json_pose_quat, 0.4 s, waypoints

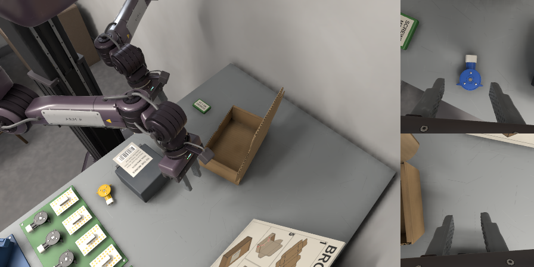R 520 -135 116, 29 -7 -95, -2 -100 7, 35. L 304 30 74, 34 4 -94, 10 -99 0, 60. Base. Camera 679 -349 749, -28 46 -84, 87 50 -2
{"right": {"position": [0.520, -0.135, 0.116], "rotation": [0.036, 0.989, -0.005, 0.146], "gripper": 0.035}, "left": {"position": [0.304, 0.030, 0.074], "rotation": [0.009, -0.984, -0.051, -0.173], "gripper": 0.060}, "base": [0.000, 0.000, 0.000]}

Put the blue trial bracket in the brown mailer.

{"right": {"position": [0.520, -0.134, 0.116]}, "left": {"position": [0.298, 0.023, 0.073], "rotation": [0.009, -0.985, -0.054, -0.166]}}
